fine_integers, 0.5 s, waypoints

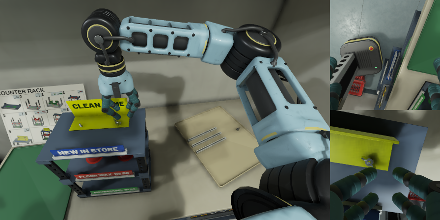R 466 -107 1257, 2 1 -100, -29 -96 -1, 18, tips 19 -17 131, 19 17 131, -19 17 131, -19 -17 131. L 333 403 1120, -1 -9 -100, 99 -17 0, 112, tips 19 66 131, 19 -66 131, -19 -66 131, -19 66 131. Base. Head -32 44. Camera 123 -40 1576, 61 -38 -70, -53 -85 0
46637,-10732,125685,-30986,4580,-329,1774,1878,-1692,13116,1857,1702,13132,-1857,1725,13124,-1857,-1665,13100,33254,40277,112030,23542,19850,-1082,11170,1883,6640,13092,1857,-6587,13067,-1857,-6597,13091,-1857,6573,13075,0,0,0,-5569,7703

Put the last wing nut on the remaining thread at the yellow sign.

43517,-31610,120596,-29642,11970,-2917,1759,1820,-1617,13117,1857,1713,13127,-1857,1738,13119,-1857,-1615,13093,33229,40111,112102,23555,19861,-1050,11170,1883,6618,13101,1857,-6596,13060,-1857,-6688,13130,-1857,6582,13068,-1,-13,3,-5567,7703
